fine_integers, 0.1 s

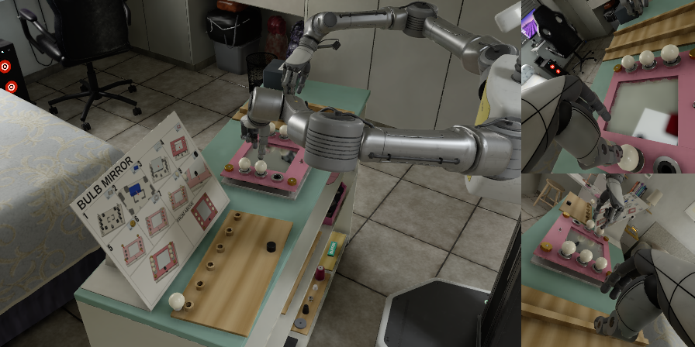R 696 -251 947, 6 16 -98, 30 94 17, 36, tips 14 25 134, 26 77 136, 6 76 135, -11 44 71. L 693 104 932, -1 0 -100, -64 77 0, 25, tips 14 -22 134, 17 -80 136, 6 -46 79, -11 -44 70. Base. Camera 242 1255 1740, 29 -76 -59, -93 -36 -1
69577,-25119,94685,4740,30591,2660,3600,1434,2458,13360,2555,7711,13587,648,7646,13489,-1085,4377,7096,69306,10434,93239,10723,-29465,-42,2534,1384,-2166,13385,1663,-7992,13564,638,-4649,7948,-1061,-4363,7047,0,0,0

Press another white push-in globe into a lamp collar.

69600,-25135,94667,4739,30592,2645,3657,1437,2389,13390,2552,7707,13588,649,7734,13562,-1074,4357,7077,69468,10207,92639,10743,-29484,-25,2576,1374,-2093,13470,1657,-7968,13561,627,-4658,8013,-1061,-4363,7147,-6,-1,2
